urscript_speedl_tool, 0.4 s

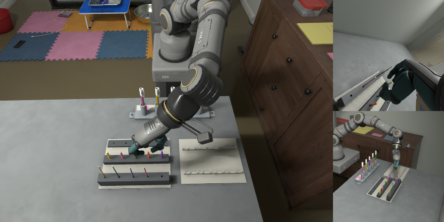R -55 453 229, -11 99 -3, -95 -11 -30, 7, tips 15 25 90, 15 53 92, 5 36 62. Base. Camera 602, -1 79 62, 100 2 0

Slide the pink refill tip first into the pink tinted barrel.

speedl(in_tool([0.019, 0.012, 0.053, 0.01, 0.01, 0.03]), a=5)
rq_move(236)
set_thumb([0.000, 0.000, 0.000])
set_index([0.000, 0.000, 0.000])
set_middle([0.000, 0.000, 0.000])
set_base([0.000, 0.000, 0.000])
